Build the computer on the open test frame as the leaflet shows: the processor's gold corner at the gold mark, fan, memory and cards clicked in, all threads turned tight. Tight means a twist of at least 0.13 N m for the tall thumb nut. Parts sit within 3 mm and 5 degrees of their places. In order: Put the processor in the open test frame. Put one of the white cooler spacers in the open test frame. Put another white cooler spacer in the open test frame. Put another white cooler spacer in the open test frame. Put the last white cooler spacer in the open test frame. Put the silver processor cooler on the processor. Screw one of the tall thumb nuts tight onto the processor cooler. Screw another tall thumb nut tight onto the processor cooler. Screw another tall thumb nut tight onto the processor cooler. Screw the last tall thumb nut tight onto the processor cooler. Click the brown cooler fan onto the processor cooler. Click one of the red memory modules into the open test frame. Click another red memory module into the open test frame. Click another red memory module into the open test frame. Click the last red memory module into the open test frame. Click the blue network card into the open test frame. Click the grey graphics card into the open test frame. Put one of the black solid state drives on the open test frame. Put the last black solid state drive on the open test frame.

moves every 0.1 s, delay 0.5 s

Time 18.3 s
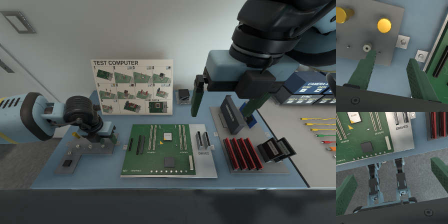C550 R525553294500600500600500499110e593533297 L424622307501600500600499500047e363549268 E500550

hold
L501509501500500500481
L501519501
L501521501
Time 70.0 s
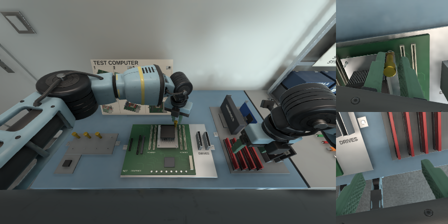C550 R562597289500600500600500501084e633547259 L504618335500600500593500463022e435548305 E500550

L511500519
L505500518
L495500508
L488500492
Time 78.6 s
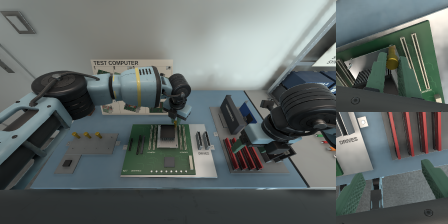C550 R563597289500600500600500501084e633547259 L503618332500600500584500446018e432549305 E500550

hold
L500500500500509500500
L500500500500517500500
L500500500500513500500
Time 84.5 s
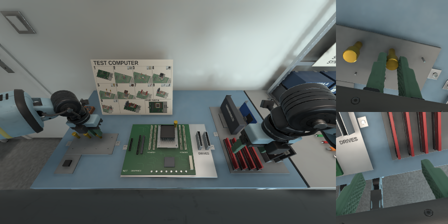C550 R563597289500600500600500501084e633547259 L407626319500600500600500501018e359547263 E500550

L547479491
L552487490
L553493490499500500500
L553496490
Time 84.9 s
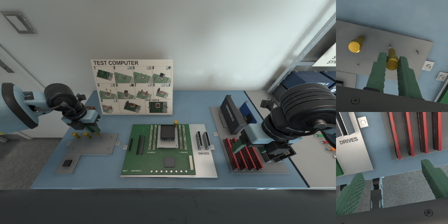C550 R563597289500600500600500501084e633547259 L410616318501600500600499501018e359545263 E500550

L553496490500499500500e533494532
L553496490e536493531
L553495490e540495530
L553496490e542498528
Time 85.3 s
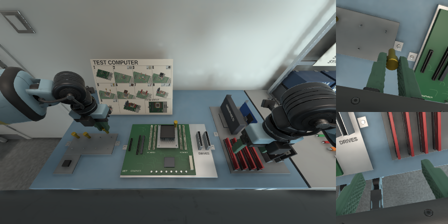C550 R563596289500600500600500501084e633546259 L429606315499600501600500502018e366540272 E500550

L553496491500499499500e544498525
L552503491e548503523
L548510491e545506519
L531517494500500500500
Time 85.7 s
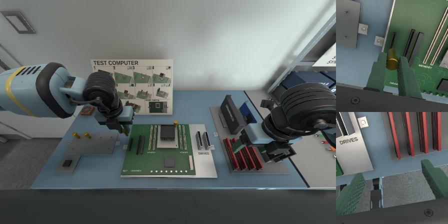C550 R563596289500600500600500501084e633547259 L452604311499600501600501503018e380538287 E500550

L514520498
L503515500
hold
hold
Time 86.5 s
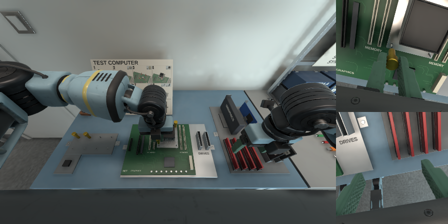C550 R563596289500600500600500501084e633547259 L484611306499600500600501504018e408542302 E500550

L500508500
L500507500
L500507500
L500507500
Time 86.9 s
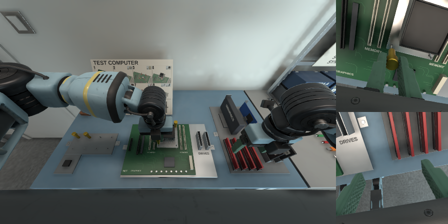C550 R563596289500600500600500501084e633547259 L484612306500600500600500504018e408542302 E500550

L500507500500503500500
L500504500500523500500
L500501500500540500500
L500501500500531500500e501496500
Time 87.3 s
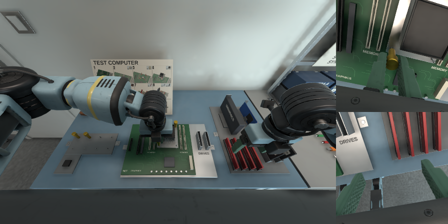C550 R563596289500600500600500501084e633547259 L484615306500600500600500504018e409544302 E500550

hold
hold
hold
L496501496500501500510
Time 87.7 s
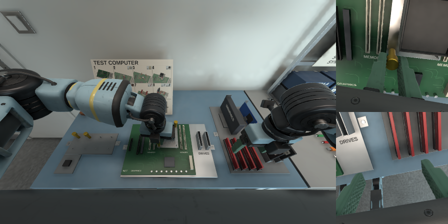C550 R563596289500600500600500501084e633547259 L484617306499600500598501482018e409546302 E500550

L494501493500501500504
L499501491
L505500494
L510500507
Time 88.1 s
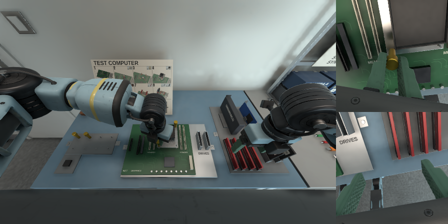C550 R563597289500600500600500501084e633547259 L484618306499600500593501464018e409545302 E500550

L511499519
L505499518500500499500
L496499509
L489499493
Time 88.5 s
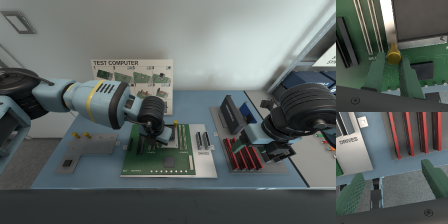C550 R563597289500600500600500501084e633547259 L483618303500600500593501463022e408545302 E500550

L489500481
L495500482
L504501492
L511500508
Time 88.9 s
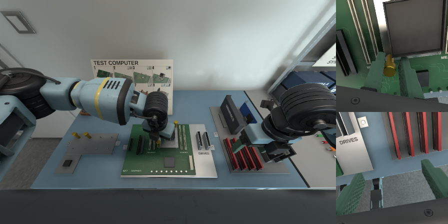C550 R562597289500600500600500501084e633547259 L484618308499600500593501464022e410545302 E500550

L512500520
L505499518
L495499507
L489500492e488496497
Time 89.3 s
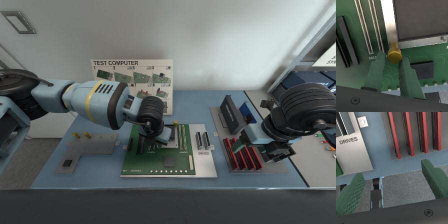C550 R563597289500600500600500501084e633547259 L483618303500600501593500464022e407545301 E500550

L489500481e489496497
L495500482e497498499
L504501492
L511501507
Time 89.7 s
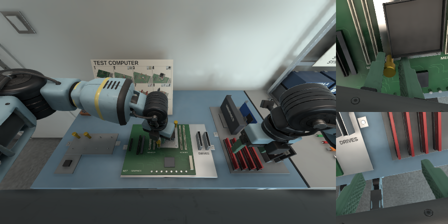C550 R562597289500600500600500501084e633547259 L484618309499600500593501464022e410546302 E500550

L512500519
L505499518
L496499508
L489499493
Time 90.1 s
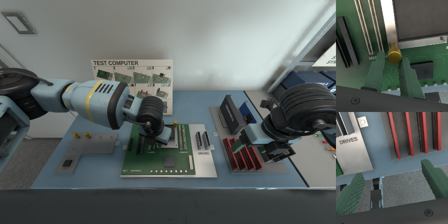C550 R563597289500600500600500501084e633547259 L483618303500600501593500464022e407545302 E500550

L488500481
L495500482
L504501492
L511500508
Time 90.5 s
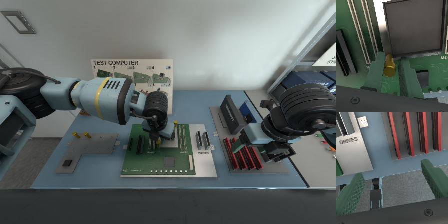C550 R562597289500600500600500501084e633547259 L484618309499600500593501464022e411545302 E500550

L512500519
L505499517
R501500500 L495499508
L489500493
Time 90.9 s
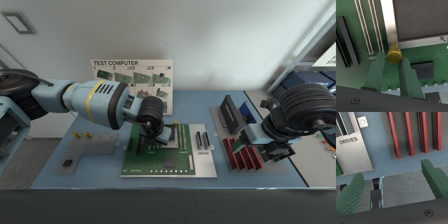C550 R563597289500600500600500501084e633547259 L483618303500600501593500464022e407545302 E500550

L489501481
L495501482e498497500
L504501491
L511500507
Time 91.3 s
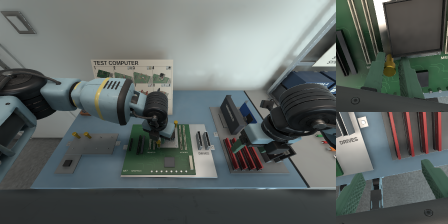C550 R562597289500600500600500501084e633547259 L484618309499600500593501464022e410546302 E500550

L511499520
L505499518
L496499508
L489500492
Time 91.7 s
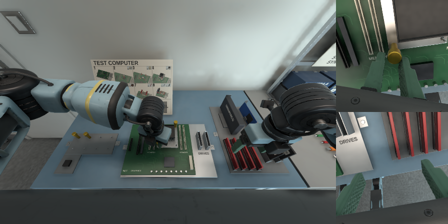C550 R563597289500600500600500501084e633547259 L482618303500600501593500464022e407545301 E500550

L489500480
L495501482
L504501492
L511500507
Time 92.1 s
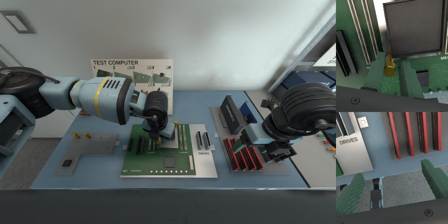C550 R563596289500600500600500501084e633546259 L484617309499600500593501464022e410545302 E500550

L512499519
L505499518
L496500508
L489500493
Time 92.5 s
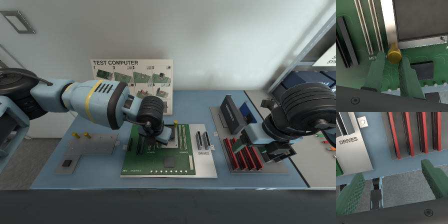C550 R563596289500600500600500501084e633547259 L483618303500600501593500464022e407545301 E500550

L488500480
L495500482e497497499
L504501492e508497502
L511500508
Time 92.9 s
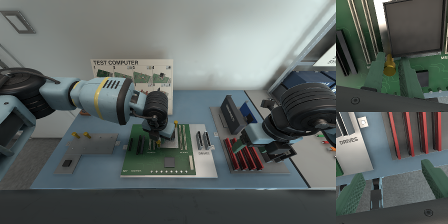C550 R563596289500600500600500501084e633547259 L484617308499600500593501464022e410545302 E500550

L512500519
L508500516
L501500507
L497499497
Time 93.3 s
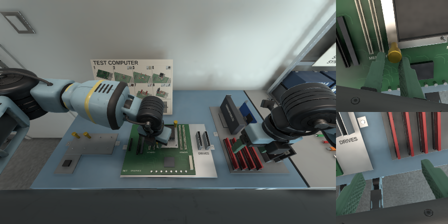C550 R563596289500600500600500501084e633547259 L483618303500600501593500464022e407545301 E500550

L494500490
L496500492
hold
hold
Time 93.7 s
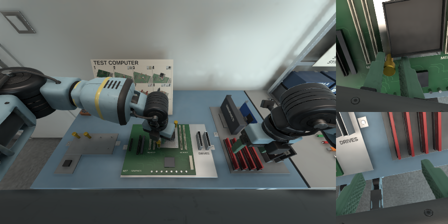C550 R563596289500600500600500501084e633547259 L485618308499600500593501464022e411545302 E500550

L500500500500500500479
hold
hold
hold
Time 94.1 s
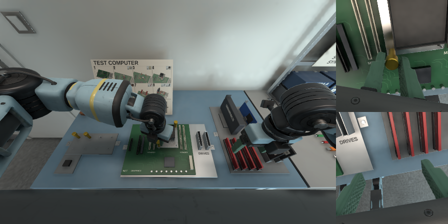C550 R563596289500600500600500501084e633547259 L484618306500600500593501463022e409545302 E500550

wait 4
L500500500500502500500
L500500500500511500500
L500500500500518500500
L500500500500514500500
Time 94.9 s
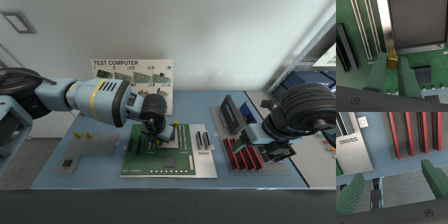C550 R563596289500600500600500501084e633547259 L484618306500600501593501463018e409545302 E500550

hold
hold
L500500500500509500500
L500500500500516500500
L500500500500512500500
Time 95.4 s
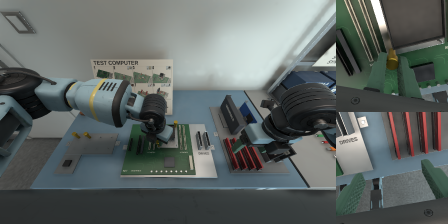C550 R563596289500600500600500501084e633547259 L484618306500600500587500451017e409545302 E500550

hold
hold
L500500500500500500510
L500500500500500500504
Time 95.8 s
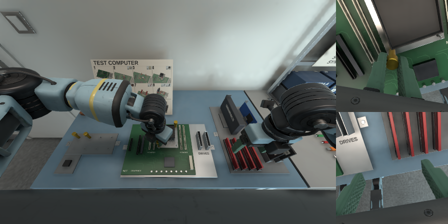C550 R563596289500600500600500501084e633547259 L484618306500600500582500442017e409545302 E500550

L500500500500497500500
L500500500500480500500
L500500500500466500500e500499500
L500500500500474500500
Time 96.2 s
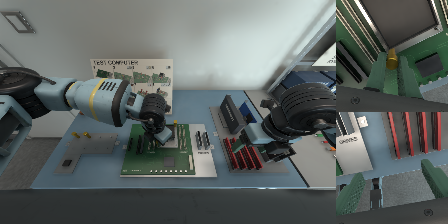C550 R563596289500600500600500501084e633547259 L484618306500600500575500434017e409545302 E500550

hold
hold
hold
L496500496
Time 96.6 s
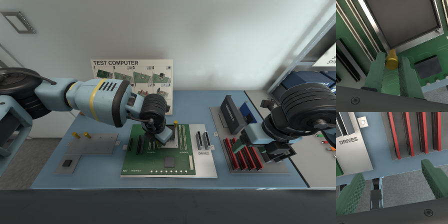C550 R563596289500600500600500501084e633547259 L484618306500600501578501438021e409545302 E500550

L493500493
L498500492
L505500494
L510500506
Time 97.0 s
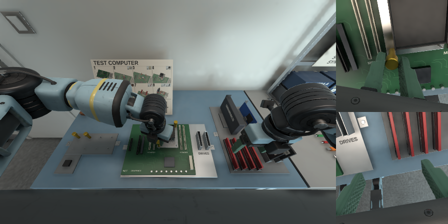C550 R563597289500600500600500501084e633547259 L484618306500600501593501464021e409545302 E500550

L511500519
L505500518
L496499509
L489500493
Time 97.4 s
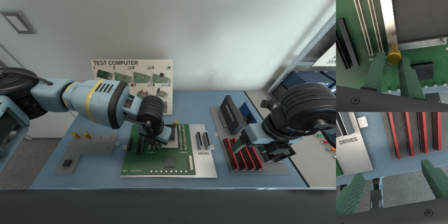C550 R563597289500600500600500501084e633547259 L482618303500600501593500464021e407545301 E500550

L489500481
L495500482
L504500492
L511500507
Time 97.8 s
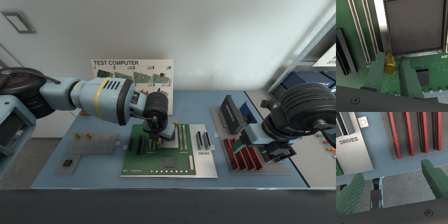C550 R563597289500600500600500501084e633547259 L485618308499600500593501463021e411545302 E500550

L512500519
L508500517
L502499509
L497500498
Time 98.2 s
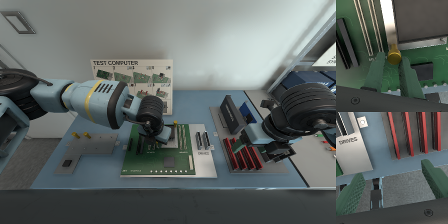C550 R563596289500600500600500501084e633547259 L482618303500600501593500464021e407545301 E500550

L495500491
L496500492
hold
hold
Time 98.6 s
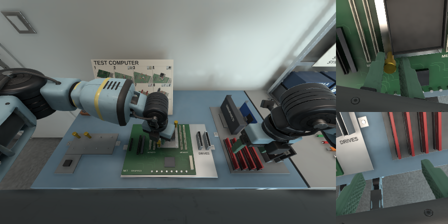C550 R563596289500600500600500501084e633547259 L485618308499600500593501464022e411546302 E500550

hold
L500500500500500500479
hold
hold
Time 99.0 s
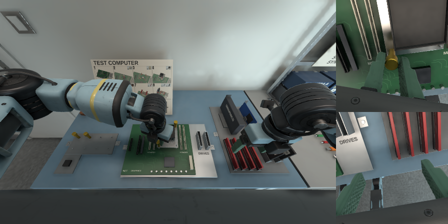C550 R563596289500600500600500501084e633547259 L484618306500600501593501463021e409546302 E500550

hold
L500500500500505500500
L500500500500516500500e501496500
L500500500500518500500
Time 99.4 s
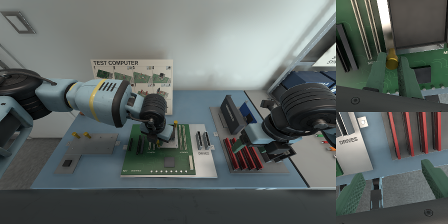C550 R563597289500600500600500501084e633547259 L484618306500600501593500463019e409546302 E500550

L500500500500510500500
hold
hold
L500500500500501500510
L500500500500501500508
